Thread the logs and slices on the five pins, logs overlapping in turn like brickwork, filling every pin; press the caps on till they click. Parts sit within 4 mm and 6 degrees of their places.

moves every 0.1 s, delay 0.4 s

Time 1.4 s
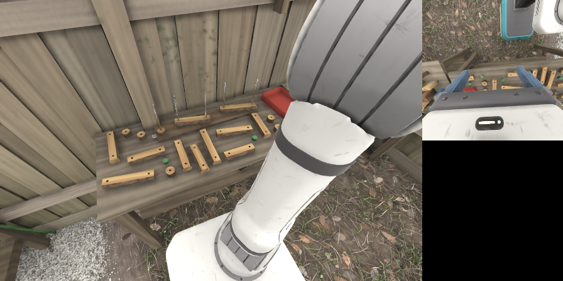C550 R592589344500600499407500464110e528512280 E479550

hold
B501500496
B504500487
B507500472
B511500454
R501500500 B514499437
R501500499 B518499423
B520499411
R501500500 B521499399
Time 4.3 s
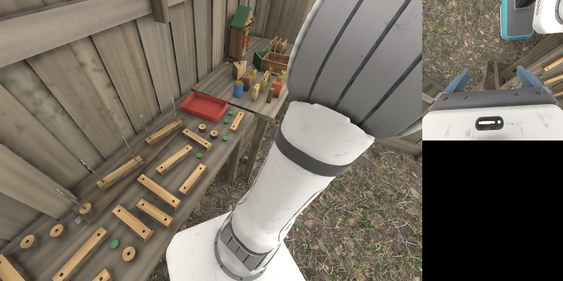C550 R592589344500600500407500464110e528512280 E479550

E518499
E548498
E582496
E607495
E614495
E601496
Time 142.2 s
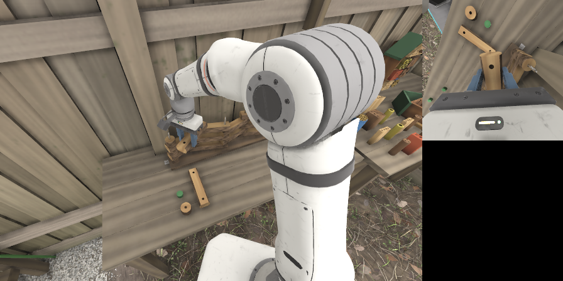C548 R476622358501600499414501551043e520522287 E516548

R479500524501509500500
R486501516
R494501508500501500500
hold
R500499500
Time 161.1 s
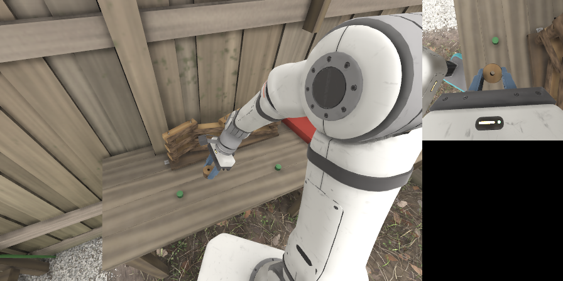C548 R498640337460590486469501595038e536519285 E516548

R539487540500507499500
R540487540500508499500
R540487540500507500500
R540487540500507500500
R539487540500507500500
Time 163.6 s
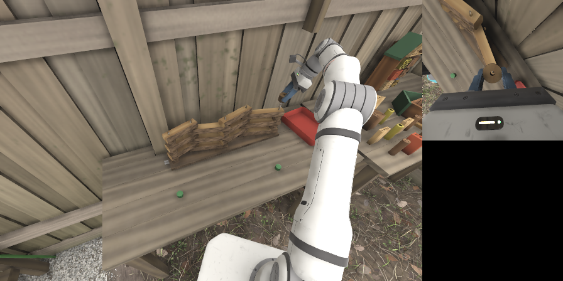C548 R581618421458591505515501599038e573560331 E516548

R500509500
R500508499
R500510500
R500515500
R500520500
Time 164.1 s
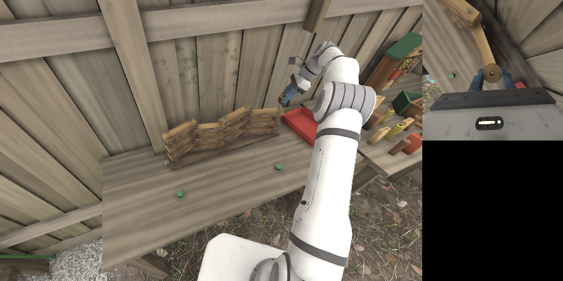C548 R581621421458591505515501599038e573561331 E516548

R500519500
R500514500
R500507500
hold
hold
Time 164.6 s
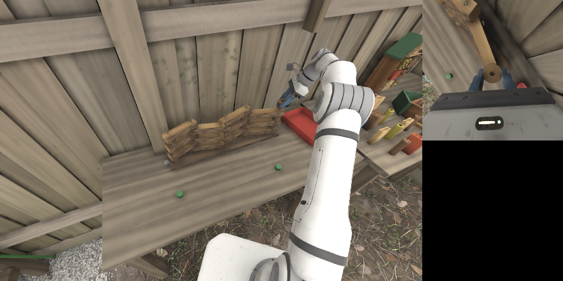C548 R581628421458591505515501599038e573562332 E516548

hold
R500500499500500500516
hold
hold
R500499500
R500496500
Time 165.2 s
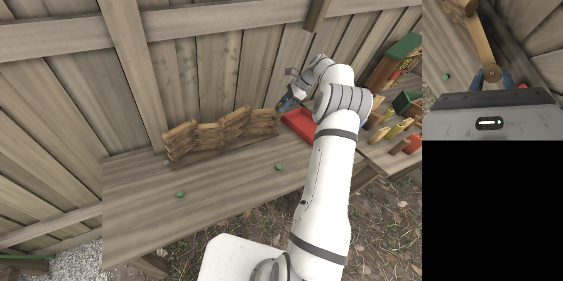C548 R581632421458591505515501599038e573563332 E516548

R500490500
R506486498
R515485495500499499500
R528490491500497497500
R539500488500495496500
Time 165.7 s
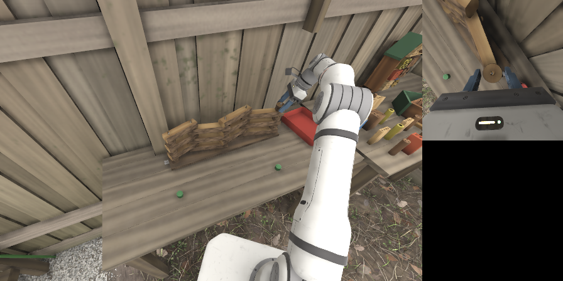C548 R581631421458591505515501599054e573562332 E516548

R545510485500492494500
R549518485499490492500
R549521485499489490500
R548524485500488490500
R548524485501488490500
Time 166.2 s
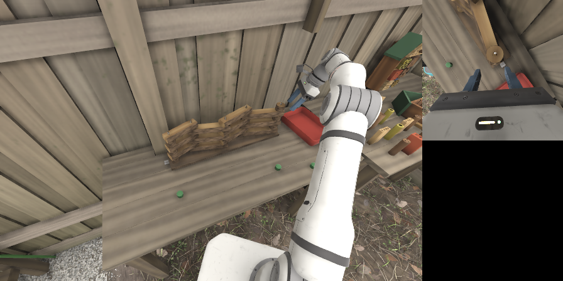C548 R594627417462592503510500600054e578563331 E516548

R547525485501489490500
R547525486501489490500
R547526486501488490500
R547526487502488490500
R547525487503489491500
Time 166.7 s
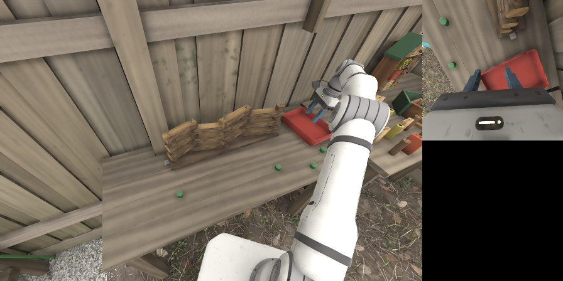C548 R619639410478597497489500599054e586569330 E516548

R545524487502490492500
R543523487502493493500
R535519491502495495500
R524513493
R513506496
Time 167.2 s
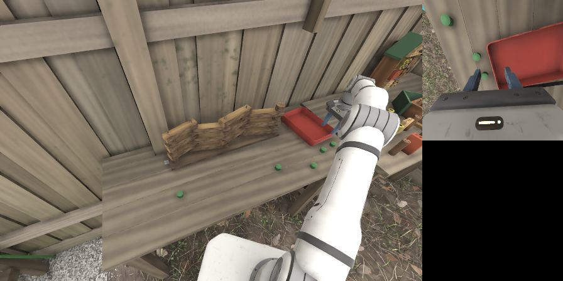C548 R643652403494600498469500595054e595575328 E516548

R505503498
hold
hold
hold
hold
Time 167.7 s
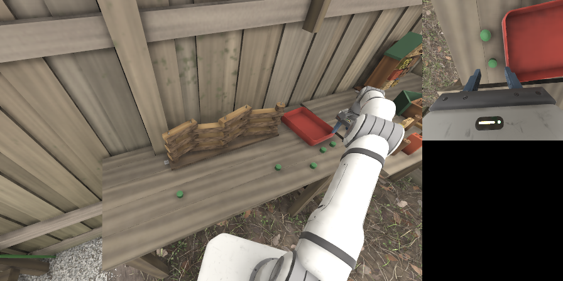C548 R656660399500600500463500593054e601582326 E516548

R499506500500500500481
R499514500
R500526500
R500533500
R500530500
R500520500
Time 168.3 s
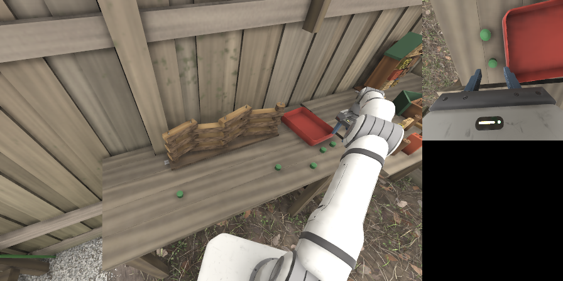C548 R656662399500600500463500593046e602582327 E516548

R500509500
hold
hold
hold
R500499499500500500478
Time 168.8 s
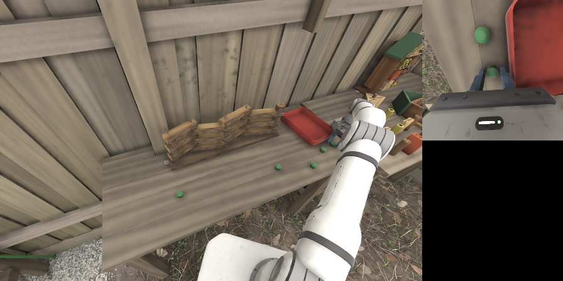C548 R656675399500600500463500593035e602589328 E516548

hold
R500500500
hold
hold
hold
hold
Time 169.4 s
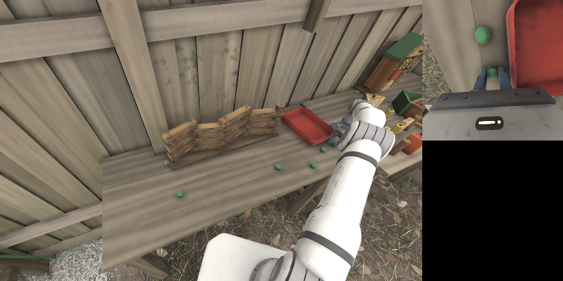C548 R656675399500600500463500593026e603589328 E516548

hold
R500493500
R500485500
R499470500
R497458500
R489451503
R479452505
R470457509
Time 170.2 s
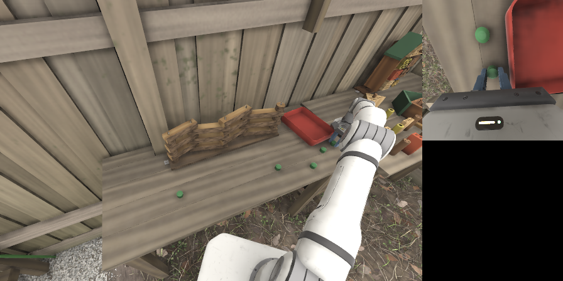C548 R656672399500600500463500593025e602588328 E516548

R464461511
R459466512
R456469512
R455472513
R455474514
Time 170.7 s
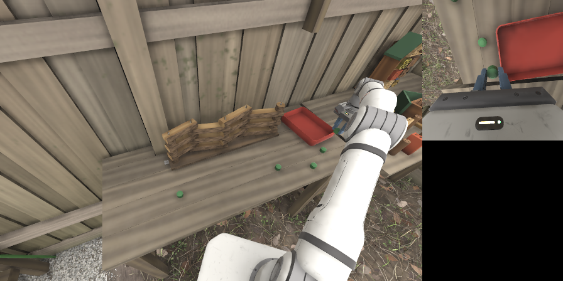C548 R649650401500600500463500593025e596573326 E516548

R454476514
R453476513
R452477514
R452478514
R451481514
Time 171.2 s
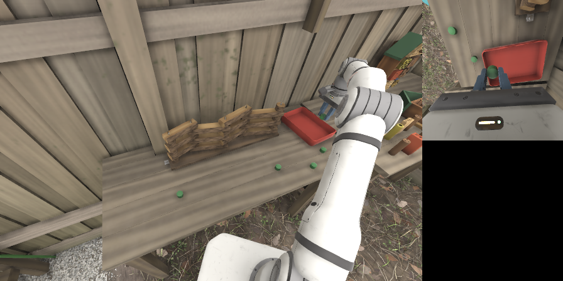C548 R627634408500600500463500593025e584561327 E516548

R451483515
R452488514
R456494513
R467499510
R479501506
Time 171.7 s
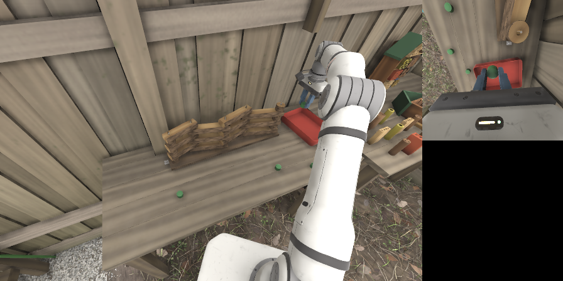C548 R602623415500600500463501593025e571555328 E516548

R490501503
hold
hold
hold
R501504500
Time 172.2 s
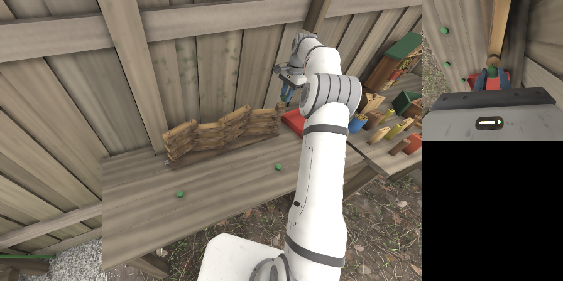C548 R582620421500600500463501593025e562555331 E516548

R500509500
R500511500
R500509500
R500508499
R500508499
hold
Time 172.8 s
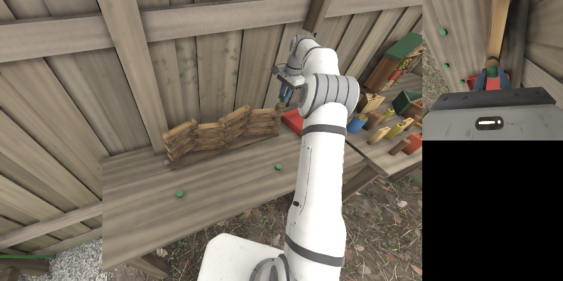C548 R581621421500600500463501593025e561556331 E516548

hold
hold
R500501500500500500510
R500501500500500500507
hold
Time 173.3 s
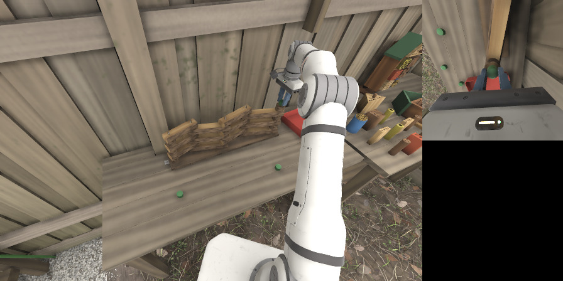C548 R581625421500600500463500593025e561556331 E516548

hold
R500494499
R500484499
R500481500
R499488500
hold
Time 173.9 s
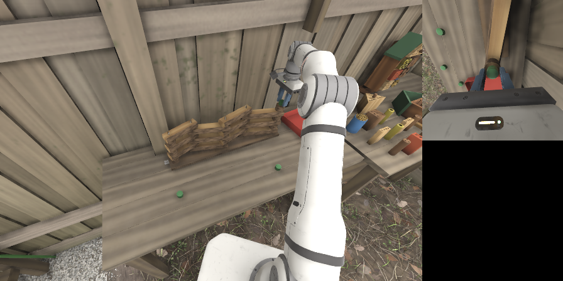C548 R581626421500600500463500593032e561556331 E516548

hold
hold
R500500500500500500468
R500500500
hold
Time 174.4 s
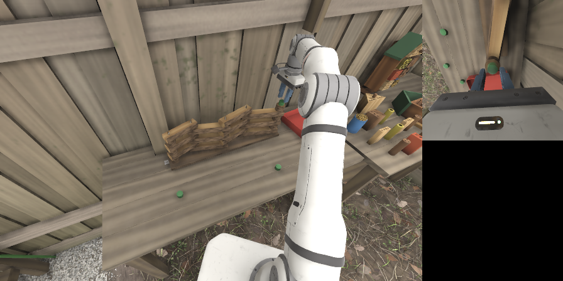C548 R581620421500600500463500593032e561555331 E516548

hold
hold
hold
hold
hold
R500503500
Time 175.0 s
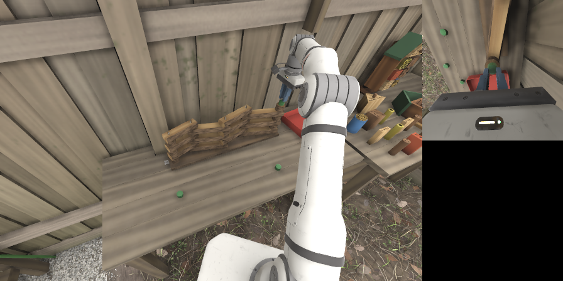C548 R581620421500600500463500593011e561555331 E516548

R500508500
R500513500
R500516500
R500519500
hold
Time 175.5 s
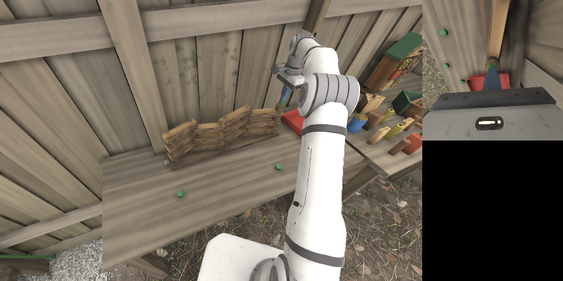C548 R581621421500600500463500593000e561555331 E516548

hold
R501507500498500501540
R501497500
R501490499
R502483498
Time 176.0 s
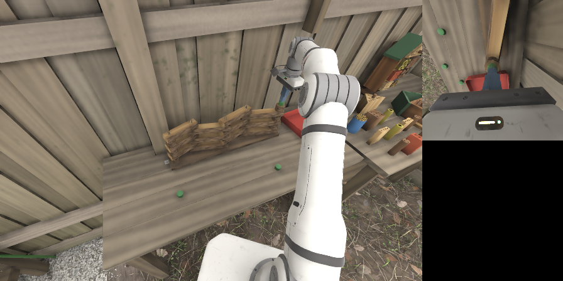C548 R581622422501600501463499593000e561555332 E516548

R509482494
R519487490
R529496485
R534505481
R537517479
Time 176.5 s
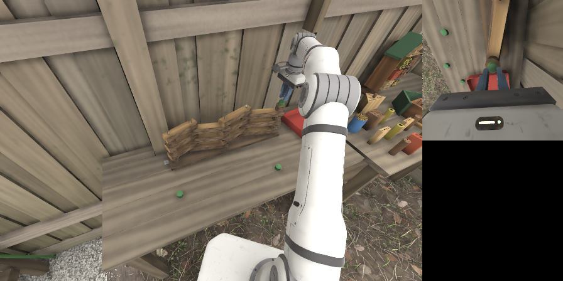C548 R582618421500600500463500593022e561555331 E516548

R538525479
R538530479
R537532479
R536534480
R536535481
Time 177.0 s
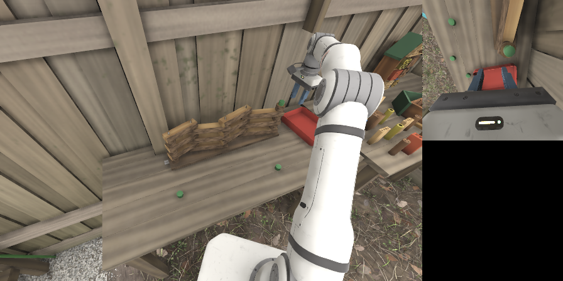C548 R596618413500600500463500593040e568550325 E516548

R535535481
R535534481
R535534480
R535535481
R533533482
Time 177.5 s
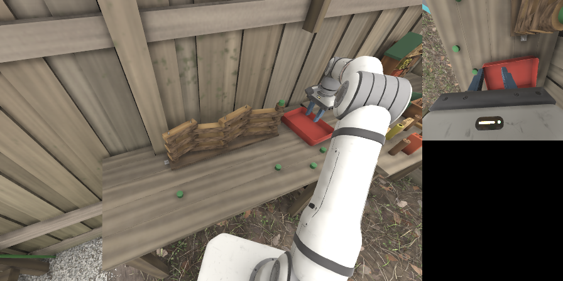C548 R615635403499600500463500593040e577551322 E516548

R529530484
R522522487
R514514492
R506506496
R502502499
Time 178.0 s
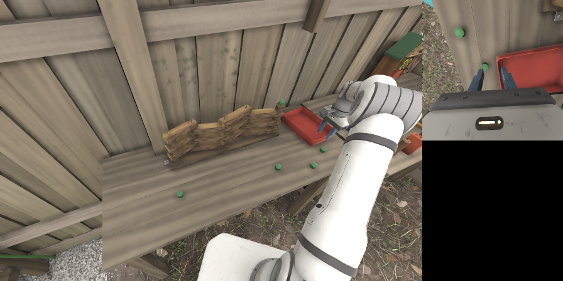C548 R633653393499600500463500593040e588557321 E516548

hold
hold
R500506500
R500515500
R500527500
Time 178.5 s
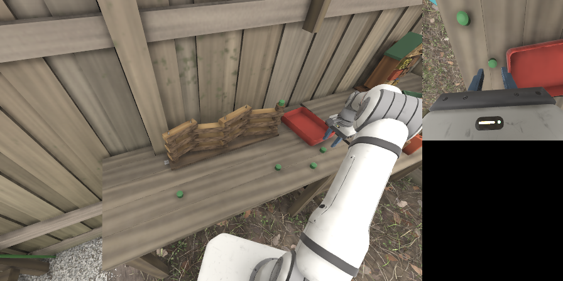C548 R640660389499600500463500593040e592560321 E516548

R500532500
R500529499
R500519499
R500509499
hold
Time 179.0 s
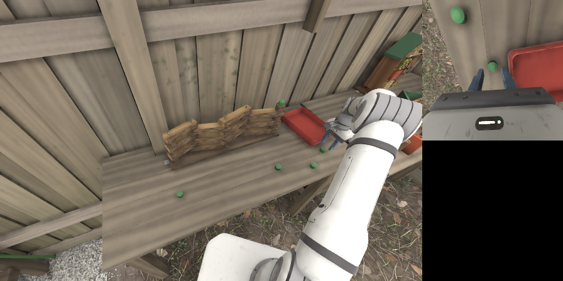C548 R640668389499600500463500593040e593563322 E516548

R500500500
hold
R500500500500500500473
hold
hold
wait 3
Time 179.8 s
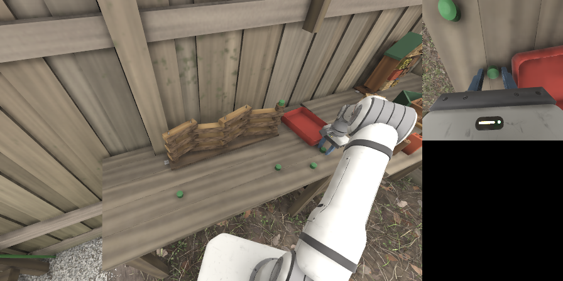C548 R640675389499600500463500593040e595568324 E516548

hold
hold
R500493500
R500484500
R499469500
R496458500
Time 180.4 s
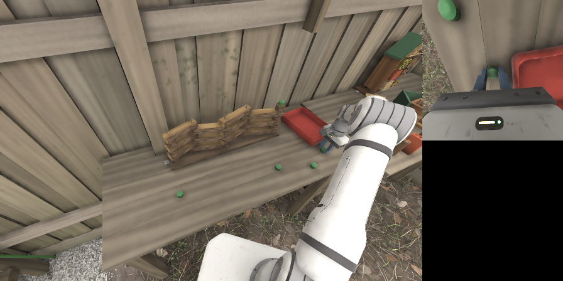C548 R640675389499600500463500593025e595568324 E516548

R487453503
R477455506
R466460509
R460466510
R455471511
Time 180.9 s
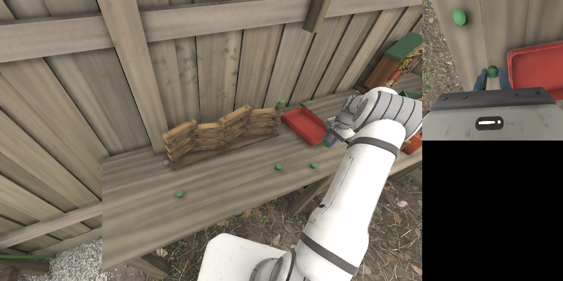C548 R639661389500600500463500593025e593562322 E516548

R453475512
R451479513
R451480513
R451481512
R451481512
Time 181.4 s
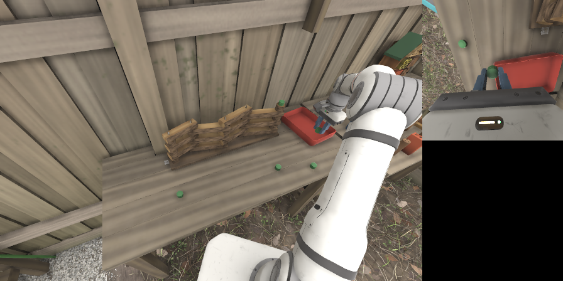C548 R620643394500600500463500593025e581549319 E516548

R450481513
R450482513
R450482513
R450482513
R450483513
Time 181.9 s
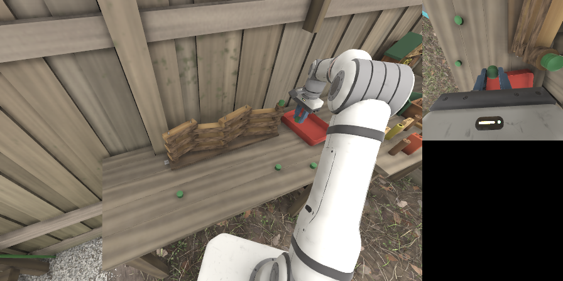C548 R594633401500600500463500593025e568543318 E516548

R450484513
R449486513
R449488513
R451493512
R455496511
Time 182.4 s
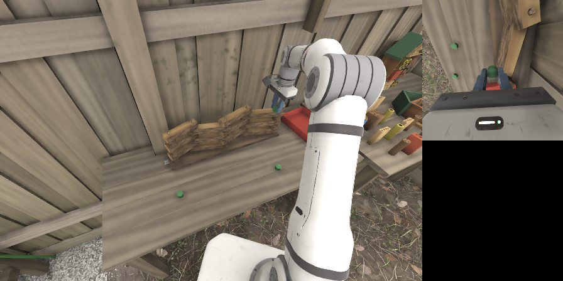C548 R568624408500600500463500593025e556540319 E516548

R466499509
R478501506
R490501502
hold
hold
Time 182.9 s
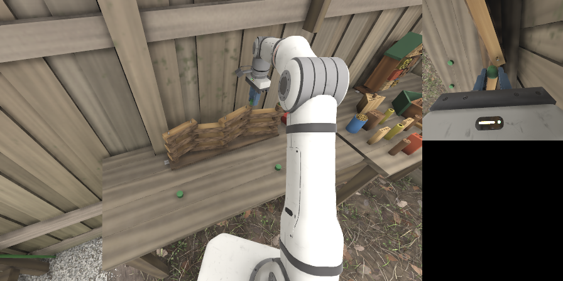C548 R543619414500600500463500593025e544543322 E516548

hold
R500505500
R500509500
R500510500
R500509500
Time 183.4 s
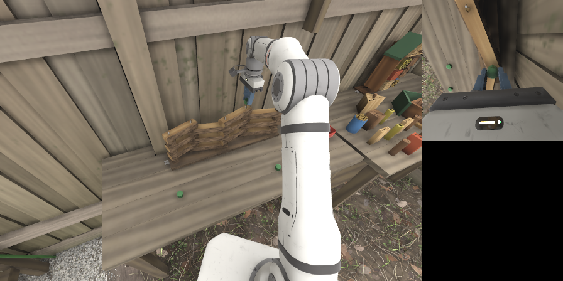C548 R539620415500600500463500593025e542544324 E516548

R500509500
R500508500
R500505500
hold
hold
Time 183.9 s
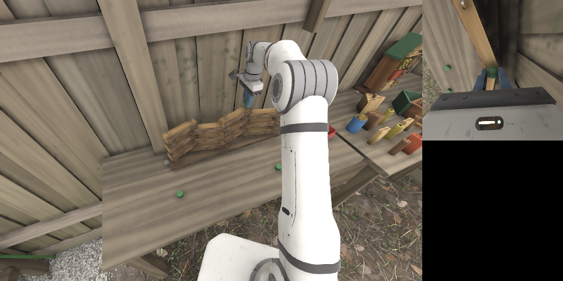C548 R539624415500600500463500593025e542545324 E516548

R500500500500500500510
R500500500500500500507
hold
hold
R500498499
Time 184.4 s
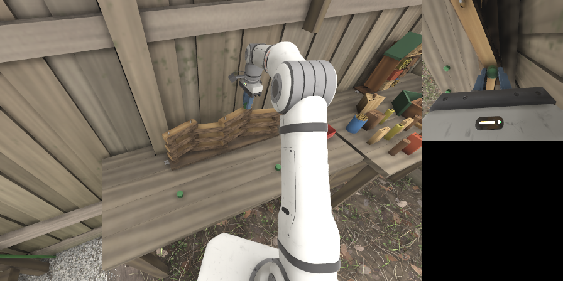C548 R539626415500600500463500593025e542545325 E516548

R500490499
R500482500
R500484500
hold
hold
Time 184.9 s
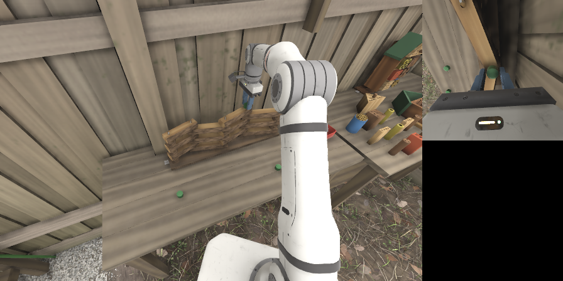C548 R539625415500600500463500593032e542545325 E516548

hold
R500500499500500500468
hold
hold
hold
hold
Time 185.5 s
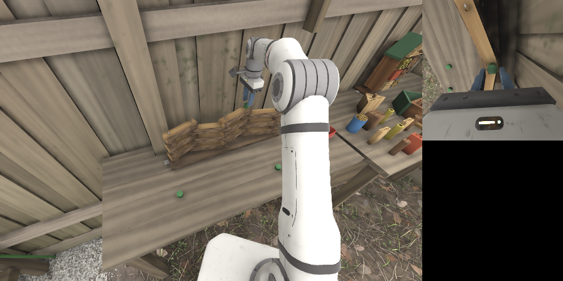C548 R539620415500600500463500593032e542544324 E516548

hold
R500502500
R500508500
R500513500
R500517500
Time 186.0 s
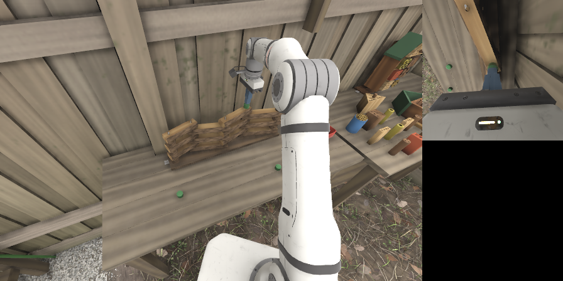C548 R539620415500600500463500593000e542544324 E516548

R500520500
hold
hold
R499508500498500499540
R500498500
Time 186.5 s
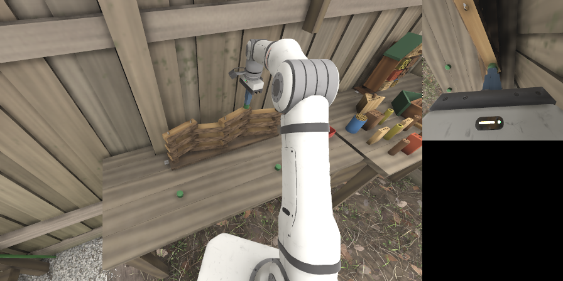C548 R539622416500600501463499593000e542544325 E516548

R500490500
R503483496
R512482491
R523487486
R535498479
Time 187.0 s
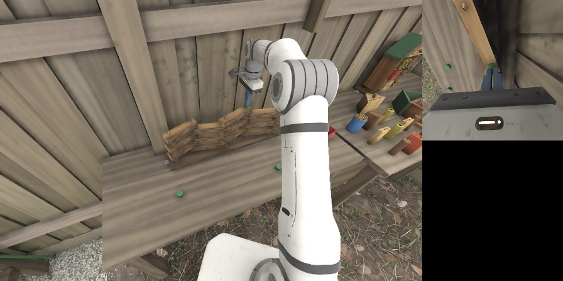C548 R539621415501600500463500593008e542544324 E516548

R541509474
R543518472
R544523472
R544526472
R543527473
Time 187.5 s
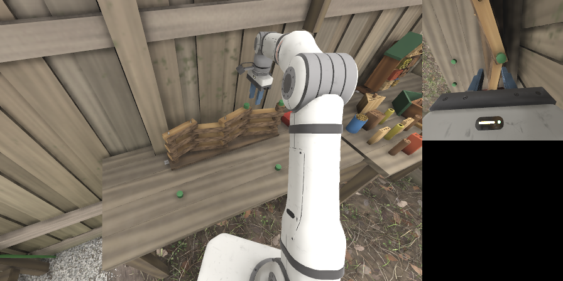C548 R548615410501600500463500593040e545539319 E516548

R542528473
R542528473
R543528473
R543528474
R542529474
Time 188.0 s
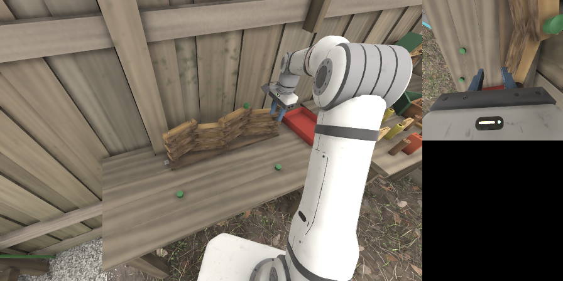C548 R570627396500600500463500593040e555533311 E516548

R542529473
R542528473
R542528473
R540528474
R537525477
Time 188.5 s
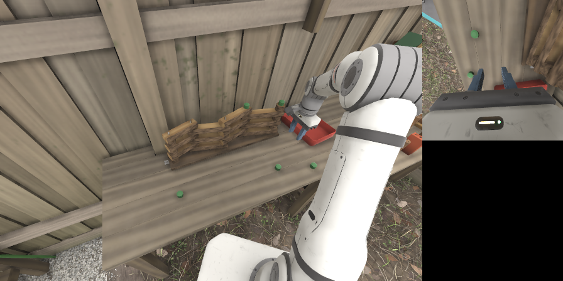C548 R592642382500600500463500593040e565533308 E516548

R528519482
R519512489
R509505494
hold
hold
